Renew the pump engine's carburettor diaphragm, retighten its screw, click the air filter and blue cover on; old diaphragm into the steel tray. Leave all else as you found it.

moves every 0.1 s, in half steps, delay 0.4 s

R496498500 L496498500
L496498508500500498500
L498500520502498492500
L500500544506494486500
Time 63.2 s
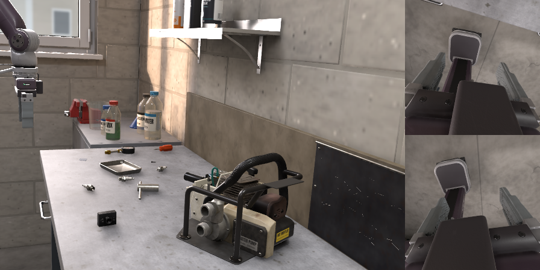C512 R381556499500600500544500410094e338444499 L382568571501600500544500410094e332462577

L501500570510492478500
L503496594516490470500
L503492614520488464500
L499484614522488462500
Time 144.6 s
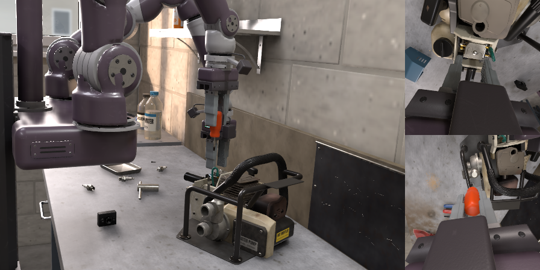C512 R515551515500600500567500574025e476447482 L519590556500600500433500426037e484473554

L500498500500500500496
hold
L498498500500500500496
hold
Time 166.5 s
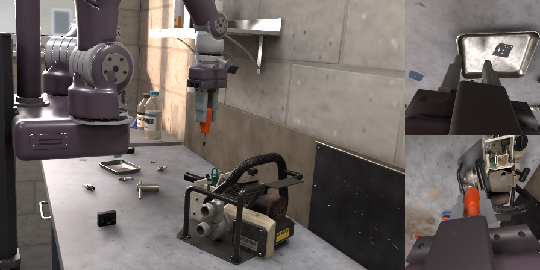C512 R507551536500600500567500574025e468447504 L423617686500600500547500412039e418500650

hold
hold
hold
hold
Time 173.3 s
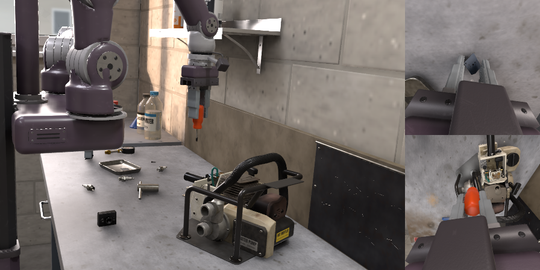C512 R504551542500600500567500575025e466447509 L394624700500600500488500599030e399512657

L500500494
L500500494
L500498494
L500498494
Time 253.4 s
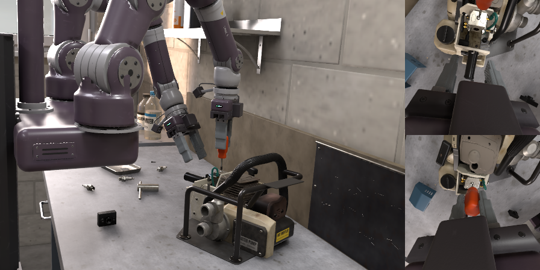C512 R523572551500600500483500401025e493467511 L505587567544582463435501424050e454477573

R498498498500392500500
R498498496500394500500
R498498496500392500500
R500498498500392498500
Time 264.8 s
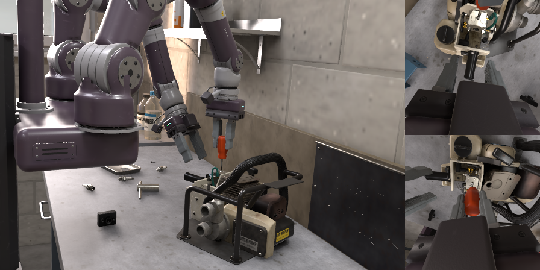C512 R523572551500600500597500476025e493468511 L505587567544582463435501424050e454477573

R498498498500398500500
R498498498500398498500
R498496498500406498500
R494492498500440500500
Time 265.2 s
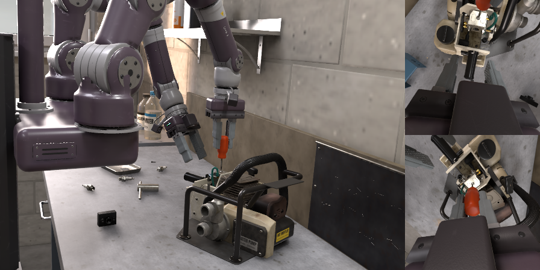C512 R523572551499600500586501550025e493468511 L505587567544582463435501424050e454477573

R490488500
R492490500
R496494498500500500500
hold
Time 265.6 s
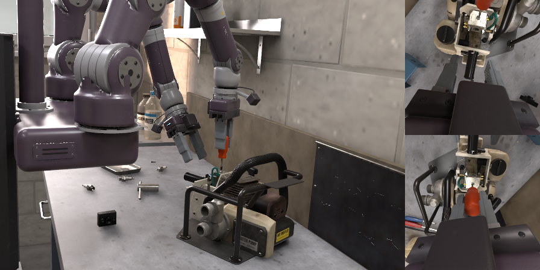C512 R523572552500600500533500594025e492467511 L505587567544582463435501424050e454477573

R498498498
hold
R500502498
R504504496
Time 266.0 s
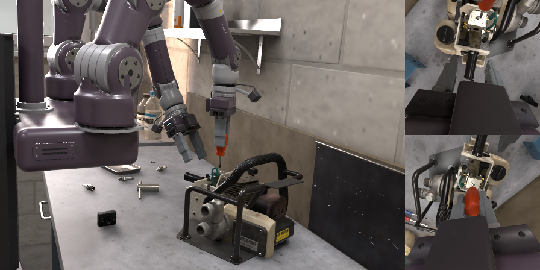C512 R521571552500600499529501596025e492467511 L505587567544582463435501424050e454477573

R504506496502502500500
R504508496
R502508496500502500500
R500506498
hold
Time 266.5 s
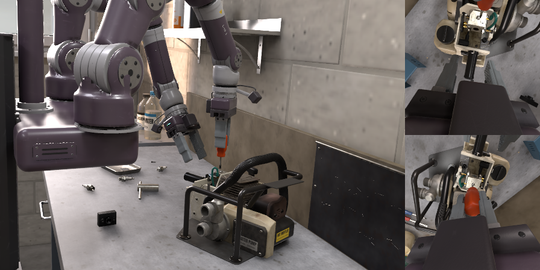C512 R522572552500600500530500595025e492467511 L505587567544582463435501424050e454477573

R500502498
hold
hold
hold
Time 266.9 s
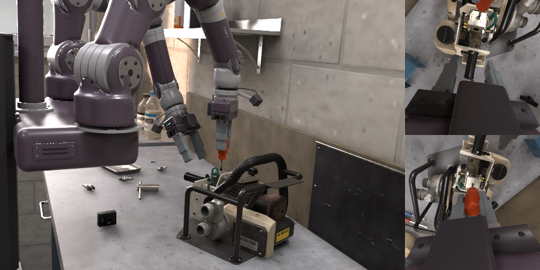C512 R523573551500600500531500595025e493468512 L505587567544582463435501424050e454477573

hold
R500502500
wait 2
R500502500
R500502502
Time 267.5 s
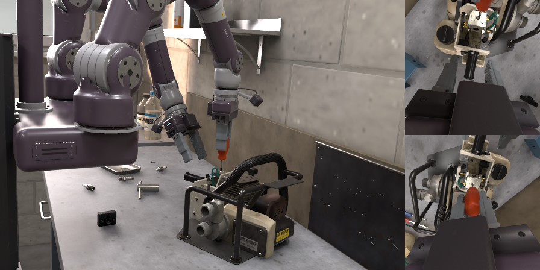C512 R523573551500600500530501595025e493468512 L505587567544582463435501424050e454477573

hold
hold
hold
R500498502502500498500
hold
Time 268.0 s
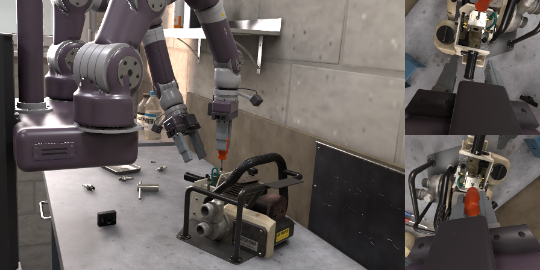C512 R523574552500600499530501595025e493469512 L505587567544582463435501424050e454477573

hold
hold
R500500500
R500502498
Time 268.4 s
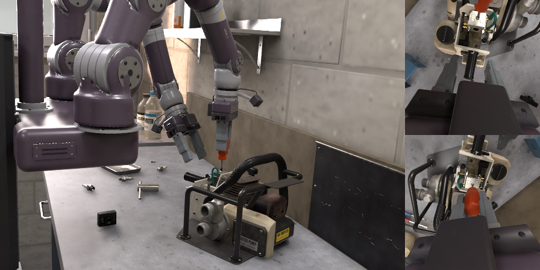C512 R523574552500600499530501595025e493469512 L505587567544582463435501424050e454477573

hold
R500504496502506498500
R500504496500534498500
R500504498500566500500
R500504498500580500500
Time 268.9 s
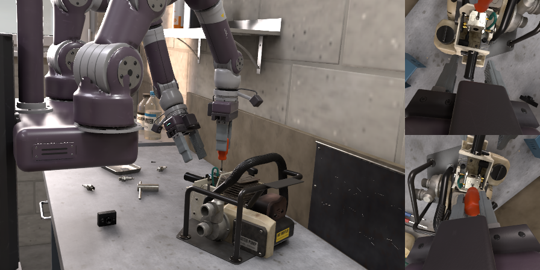C512 R523574552500600500530500595025e493469512 L505587567544582463435501424050e454477573

R500504498500584500500
R500504498502584498500
R500504496502584498500
R500504498500582500500
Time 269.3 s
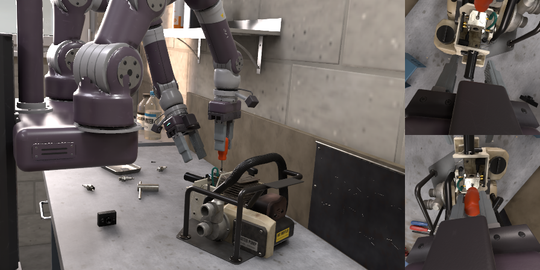C512 R523574552500600500566500575025e493469512 L505587567544582463435501424050e454477573

R500504498500576500500
R500504498500548500500
hold
R500504496500504500500
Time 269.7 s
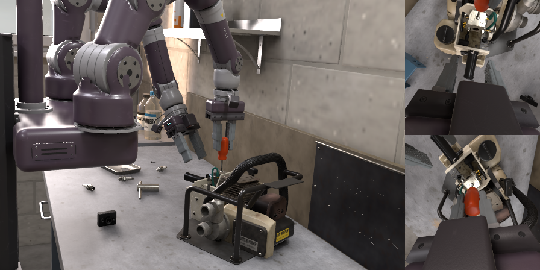C512 R523574552500600500597500523025e493469512 L504587567544582463435501424050e454477573

hold
R500504496500510498500
R500504496500548498500
R500504496500580498500
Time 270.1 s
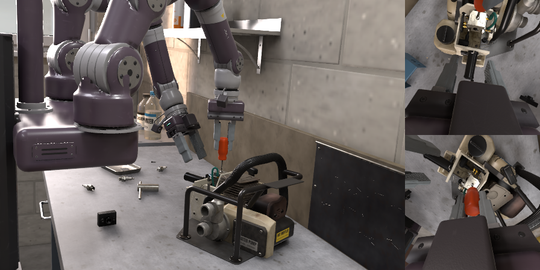C512 R523574552499600500600501502025e493469512 L505587567544582463435501424050e454477573

R500504498500560500500
R500504498500524500500
hold
hold
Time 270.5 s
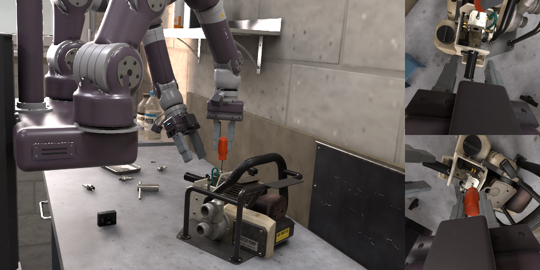C512 R523574552500600500595500470025e493469512 L504587567544582463435501424050e454477573

R498504496502546498500
R500504496502584498500
R500504498500562500500
R500504498500524500500
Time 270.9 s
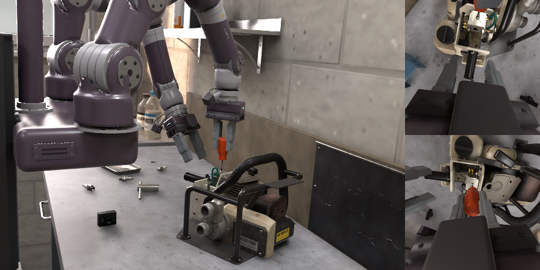C512 R523574552500600499592500460025e493469512 L505587567544582463435501424050e454477573

hold
hold
R500504498500548500500
R500504498500586500500
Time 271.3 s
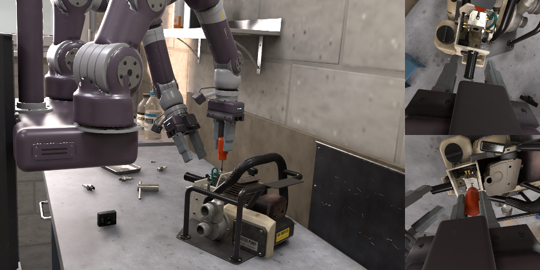C512 R523574552500600500568500427025e493469512 L505587567544582463435501424050e454477573

R498504498500564498500
hold
hold
hold
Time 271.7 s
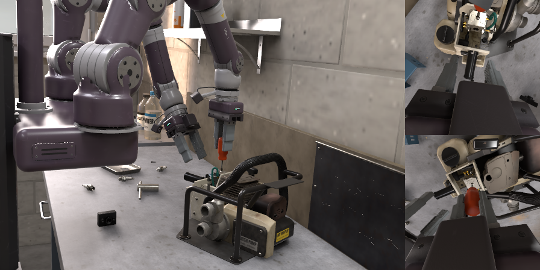C512 R523574552499600499542500409025e493469512 L505587567544582463435501424050e454477573

R500504496502548500500
R500504498502586500500
R500504498500564500500
hold
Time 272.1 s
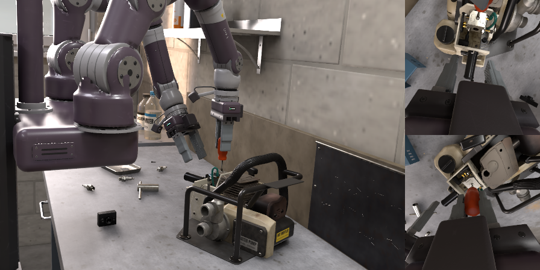C512 R523574552500600499533499406025e493469512 L505587567544582463435501424050e454477573

R498504498
hold
R498504498502504500500
R498504498502490500500
